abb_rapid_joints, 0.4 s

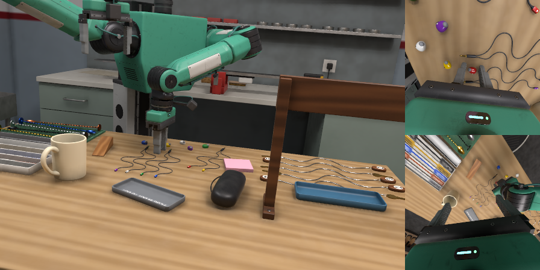R joints 9 113 10 122 119 -94 33, 386 -433 1148, 0 0 -100, 0 100 0, 110. L joints 94 -23 -109 72 -79 71 121, 435 -282 862, 0 0 -100, 48 -88 0, 31. Torso joints 605. Camera 1271 -920 1210, -69 67 -27, 68 73 7
T_ROB_R: MoveAbsJ [8.9,112.5,10.4,122.0,119.3,-93.9,33.3], vmax, fine, tool0;
T_ROB_R: g_MoveTo 110.0;
T_ROB_L: MoveAbsJ [94.4,-23.4,-109.3,71.7,-79.1,71.3,121.5], vmax, fine, tool0;
T_ROB_L: g_MoveTo 30.6;
Set_torso [605.5];

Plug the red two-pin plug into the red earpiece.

T_ROB_L: MoveAbsJ [93.8,-23.2,-108.5,71.5,-79.9,72.1,121.4], vmax, fine, tool0;
T_ROB_L: g_MoveTo 0.0;
